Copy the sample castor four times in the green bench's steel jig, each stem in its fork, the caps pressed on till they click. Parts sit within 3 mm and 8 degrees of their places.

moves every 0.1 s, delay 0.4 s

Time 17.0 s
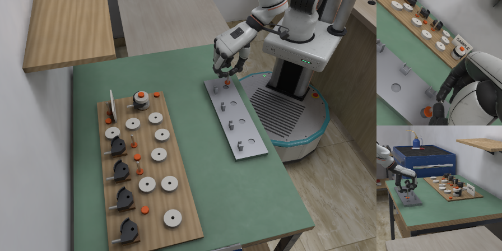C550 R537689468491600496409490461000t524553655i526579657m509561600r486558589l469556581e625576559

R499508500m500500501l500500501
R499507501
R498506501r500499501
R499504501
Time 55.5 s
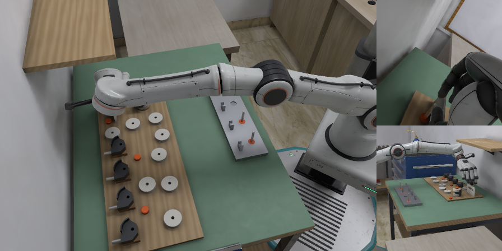C550 R431689437485596525482473595008t524545655i525588656m509562605r486557594l470555585e555637399

R502492500501500503500
R501487500501500506500
R500488500
R498496502501500501500
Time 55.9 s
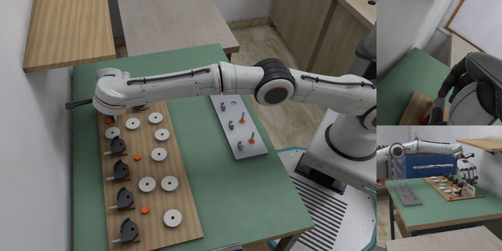C550 R431689438485596525482473595008t525545655i525588656m509562605r486557594l470555585e555636399

R497504502500500497500
R499509501499500495500
R501508501499500496500
hold
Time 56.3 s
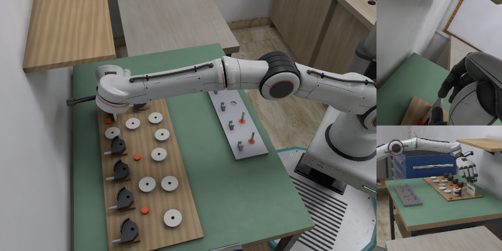C550 R431685438480595526484471594008t525545655i525588656m509562605r486557594l470555585e557631399

hold
hold
R501503500
R501506500
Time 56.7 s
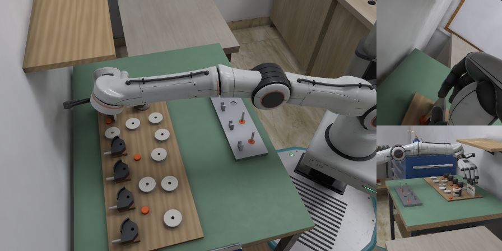C550 R430689438485596525482473595008t525545655i525588656m509562605r486557594l470555585e554640400

R502510500
R502511500
R501509500
R501507500
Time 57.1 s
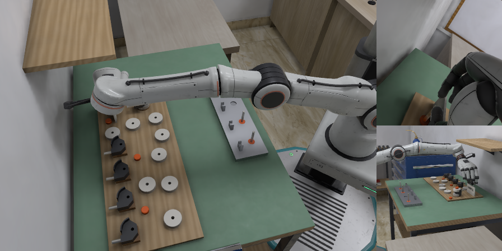C550 R430689438485596525482473595008t525545655i525588656m509562605r486557594l470555585e554640400

R501503500
hold
hold
Rt500503500i500497500
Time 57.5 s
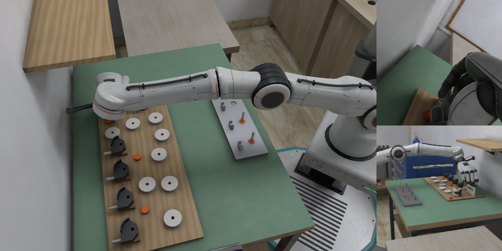C550 R430694438485596525482473595008t525545655i525588656m509562605r486557594l470555585e554640400

R502499500500499500500t500505500i500495500
hold
Rt500503500i501495500
R501498501t499503500i500496500
Ri500497500
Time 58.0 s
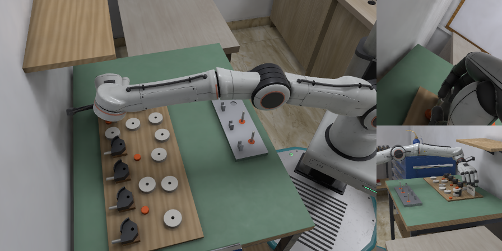C550 R430695438485596525482473595007t525546655i525587656m509562605r486557594l470555585e554640399

Rt499499500i500499500
Rt500502499i501497499m499500499r500500499l500500499
Rt500505497i501494497m500500496r500500496l500501497
Rt500508496i501492496m500500495r500500496l501501496
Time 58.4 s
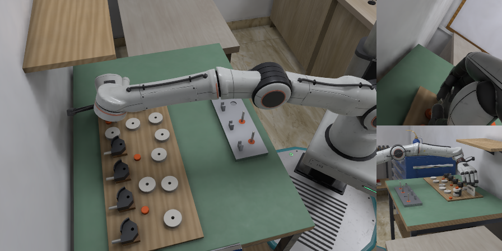C550 R430695438485596525482472594000t525551655i526581657m509562605r486557594l470555585e554639399

Rt500507497m500500495r500500496l501501496
R501497501499500501500i501495498m500500495r500500496l501501496
R502491501499500503500m500500496r500500496
R502481500499500505500t500506498i501496499m500500496r500501496l500501497
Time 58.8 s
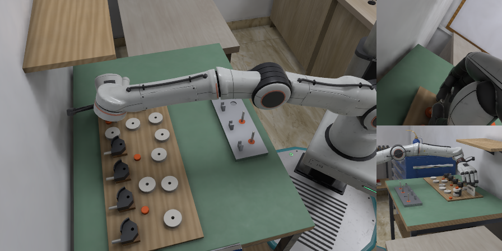C550 R430695438485596525482472594000t525552654i526577655m509562602r486557591l470556582e554639399

R502469499502500504500t500505498i501497499m500500496r500501496l500501497
R503464500505499502500t500504499i500497499m500500496r500501496l500501497
R511469500505497500500t500502499i499499499m500501497r499501497l500501497
R521477502504496498500t500501500i499500500m500501499r499502499l500500499
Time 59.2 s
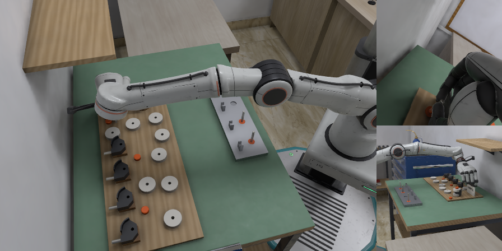C550 R430693438483595525483472595000t525552654i527577655m509562596r486557586l470557578e555637400

R528481502502495497500i500499500m500500502r499501502l501499502
R532488503498493496500i500499500m500500504r500500503l501499503
R535494504495492496500m500500505r500499504l501499504
R538497505494491496500t500501499m500500505r500499504
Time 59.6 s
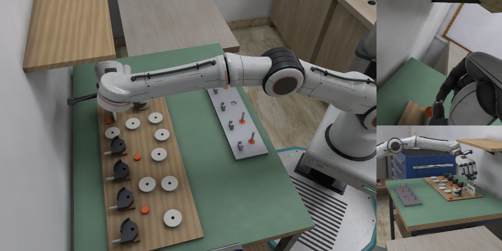C550 R433680438480593530481467592000t525552654i526578656m509563591r486559581l469559574e559627399

R541497505494489497500i500499500m500500504r500499503l500499503
R545498505495488497500m500500504r500499503l500499503
R549498505497486497500
R551499505497484497500i500499499
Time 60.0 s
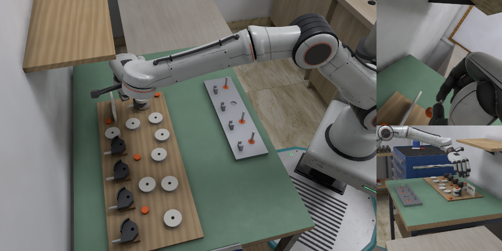C550 R447676439482595525469470590000t524552655i526578657m509562596r486559586l470557578e572606401

R551499506497483497500m499500501r500500501
R551499506497483497500
R550499506498484497500i500498499
R548499506498484497500t501502499i501497499m500500498r500501498l501501498
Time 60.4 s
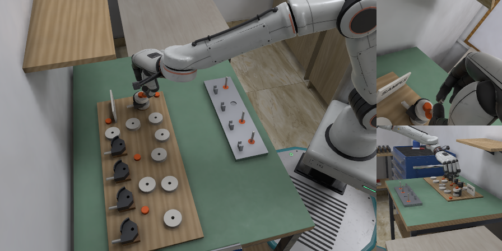C550 R466676440481597516450476583000t524552654i526579657m509562600r486557589l469556581e594589405

R543499505498485497500t501503499m500500496r500501496l501501497
R537499504498487498500m500500496l501501497
R533500504498488498500i500498499m500501497r500501497l500501498
R529500504498489498500t500502499
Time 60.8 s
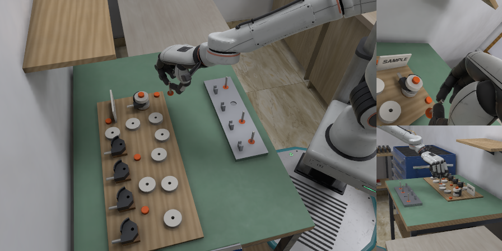C550 R488676442481598508429480568000t524552654i526578656m509562601r486558590l469556581e618579408

R525499504499491498500t500501500i500499500m500500501r499500500
R522499503499493498500r500499502l501499501
R522500503499493498500m500499503l501499502
R522500503499492498500i500499499m500500503r500500503l501499503
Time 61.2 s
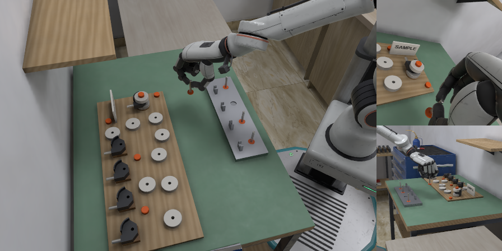C550 R504676443481598502417483552000t525552654i527578656m509563596r486559585l470558577e636576407

R524499503499492498500m500500503r500500503
R524499502498492498500t500501500m500500503l500499502
R525500502498492498500i500499500r500499502l500500502
R526501503499492498500m500500502
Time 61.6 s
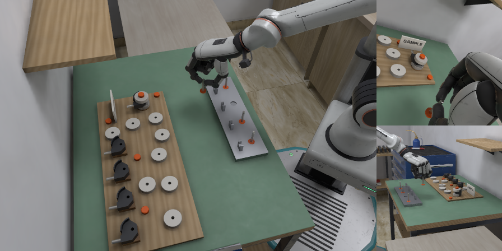C550 R514676444483599499411485542000t525552655i526578657m509562598r486558587l470557579e645576404

R531505503499491498500
R535510503498490498500m500500502r500500501l501500501
R532516503498490498500
R526523503499491498500
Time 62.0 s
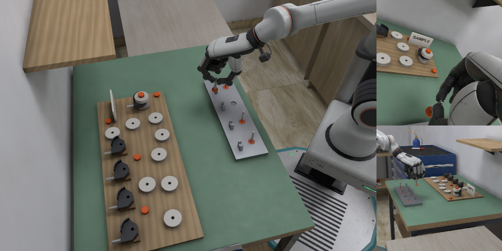C550 R524676445485599496406487533000t525552655i526578657m509562601r486558590l470556581e652577400

R517525502499493498500
R508523500499496498500
R502515500
R501507500r500500501
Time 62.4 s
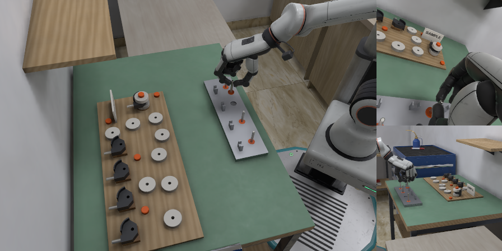C550 R539681446487599493402488518000t525552655i526578657m509561603r486557592l470556583e656578394

hold
hold
hold
hold
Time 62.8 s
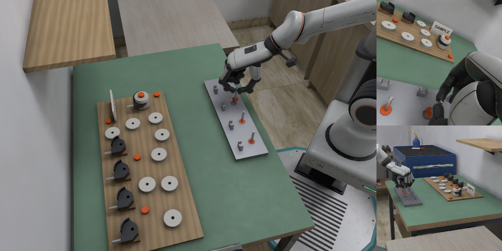C550 R542689446488599491401490513000t525552655i526578657m509561603r486557592l470556583e651578396

R500500499
R499500499
R499501499
R499500499
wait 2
R499503500
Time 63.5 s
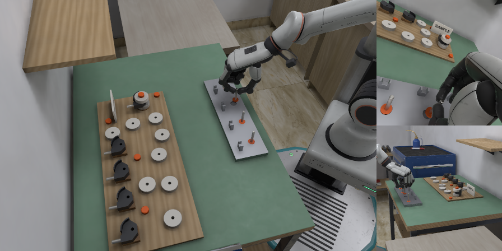C550 R542689446489599491401490513000t525552655i526578657m509561603r486557592l470556583e651577396

R498507500
R498508500
R499507500
R499507501
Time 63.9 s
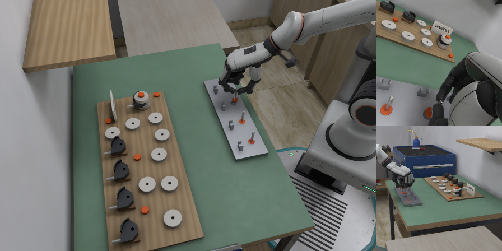C550 R542689446489599491401490513000t525552655i526578657m509561603r486557592l470556583e651577396

R499506501
R499504500
R500502499
R500501500
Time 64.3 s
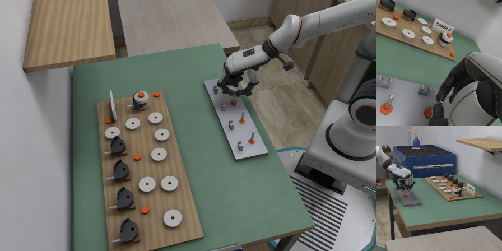C550 R541693446489599491401490513000t525552655i526578657m509561603r486557592l470556583e649577398

hold
hold
hold
R500500499t500500499i500499500
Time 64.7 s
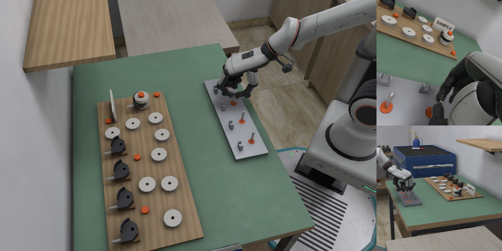C550 R541695446489599491401490513000t525552655i526578657m509561603r486557592l470556583e647577399

R500501499t499500500i500499500
Rt500499500i500501500
Rt500498500i500502500
Rt501497500i500503500
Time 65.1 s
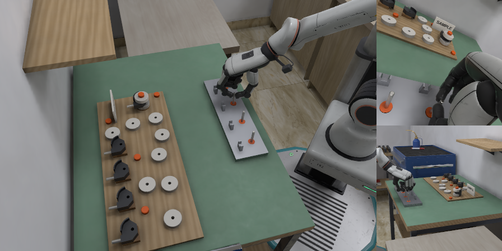C550 R541695446489599491401490513000t525552655i526578657m509561603r486557592l470556583e647577399

R500498500t500496500i499505500
R500491500t500493500i499509500m500500501r500500501l500500501
R500482500t500496500
R500474499m500500501l500499501
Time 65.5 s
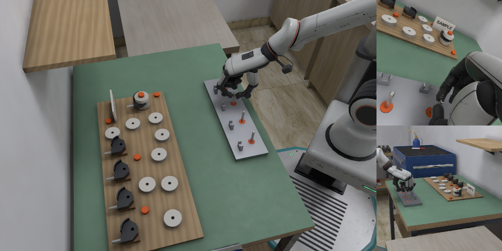C550 R541695446489599491401490513000t524550655i526580657m509562604r486557592l470556583e647577400

R500471499500499500500i499501499m500500501
R500477500
R500485500
R500493500
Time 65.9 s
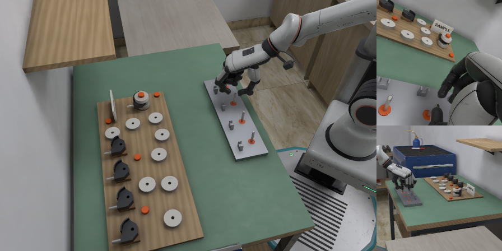C550 R541690446488599491401490513010t525544655i525589657m509562604r486557593l470556584e649577398

hold
hold
hold
Ri500500501
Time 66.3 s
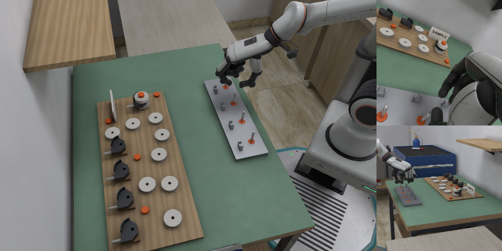C550 R541681446488599491401489513010t525544655i525589656m509561605r486557593l470555584e654578394

Rt500496505i499506508
Rt500481517i497524519
Rt500464522i496544519
Rt500452513i499543509
Rt499463502
Rt497481498i501513498
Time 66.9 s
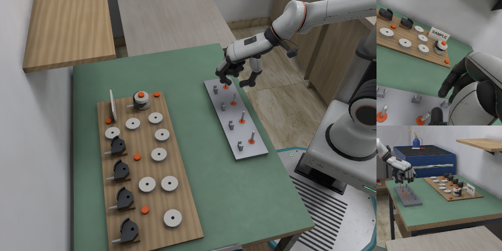C550 R541681446489599491401490512012t525543656i524591660m509561605r486557593l470555584e654578394

Rt497492498
hold
hold
R495495498t500506502i500493502
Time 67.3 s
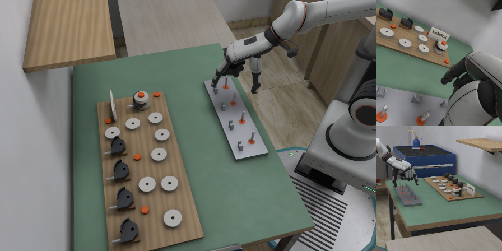C550 R541681446489599491401490512088t524492677i521642678m509561605r486557593l470555584e654578394

R489491496t500512502i500487502
R477494493501500499500t500515501i500484501
R466498490t500510500i500489500
R456500487501500499500t500508499i500490499
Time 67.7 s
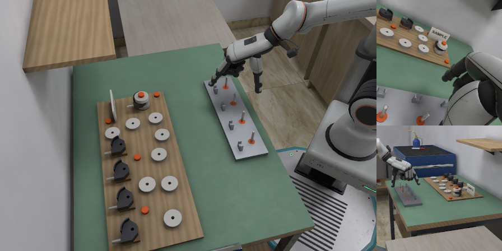C550 R541681446489599491401490512099t521485675i522648676m509561605r486557593l470555584e654578394

R451499485502500499500t500510500i500489500
R449499484502500499500t500511500i500488500
R448499483502500499500t500511500i500487500
R447499484503500499500t500510500i500488500
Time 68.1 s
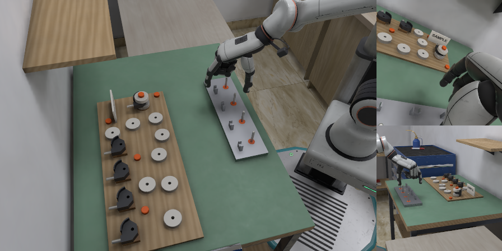C550 R532679444490599492401491512074t521500677i522630678m509561605r486557593l470555584e650577399

R447499484503501499500t500510500i500495500
R448499484502501500500t500510500i500495500
R450500484502500500500t500499500i500498500
R452508484502500500500t500502499i500492499m500500498r500500499l500501499
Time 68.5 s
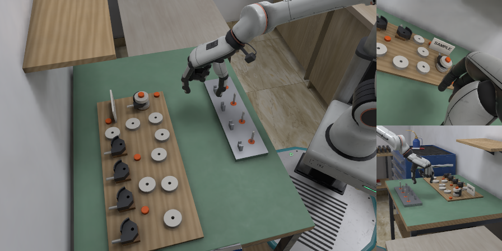C550 R510679438495600494401495512054t521513677i522615678m509561605r486557593l470555584e635576408

R456517486502500500500t500503500i500499500m499500500r500500501l501500500
R467524490502500500500t500504500i500498500r499500500
R480527494t500508499i500494499m500500498r500500498l500500498
R491524497t500502500i499500500m500500501r500500501l500500501
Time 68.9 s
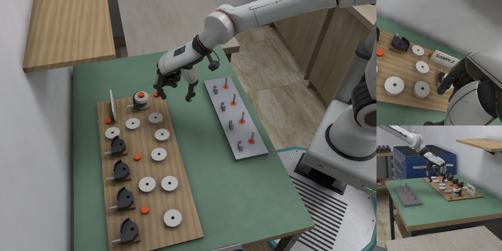C550 R490679433498600497401498512039t521524677i522607678m509561605r486557593l470555584e616579412

R498519499i500503500r500500501l500500501
R501510500500500501500i500505501
R501503500
hold
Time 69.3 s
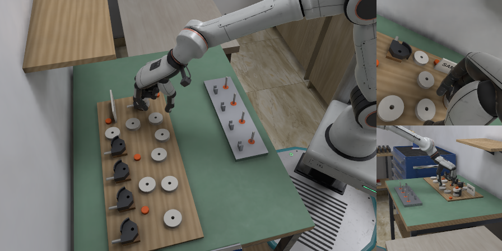C550 R473689428501600500401501512033t522527676i522602678m508561604r486557593l470555584e600586413

hold
hold
hold
hold
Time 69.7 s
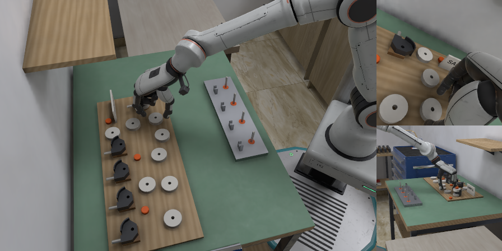C550 R472694428500600500401500512035t522527677i522606678m508561606r486557594l470555585e597587413

R502499500
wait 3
R501504500
R502509500
R502511500
R501508500
